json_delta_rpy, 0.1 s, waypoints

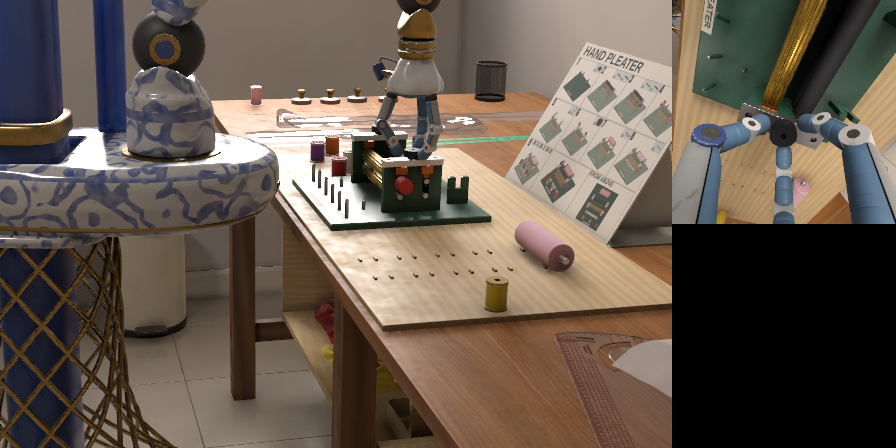R 450 43 928, 0 0 -100, 99 13 0, 33, tips 0 -25 147, 21 12 147, -21 12 147. Base. Camera 296 -1752 1338, 2 96 -29, 100 -1 2

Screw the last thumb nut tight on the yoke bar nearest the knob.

{"arm": {"position": {"x": -0.3, "y": -0.6, "z": -0.1}, "rotation": {"roll": 0.0, "pitch": 0.0, "yaw": 39.4}, "grip": 0.22, "index": {"index_x": -0.1, "index_y": -0.1, "index_z": 0.0}, "middle": {"middle_x": 0.1, "middle_y": -0.1, "middle_z": 0.0}}, "base": {"forward": 0.1, "left": -0.4, "turn_left": 0.0}}
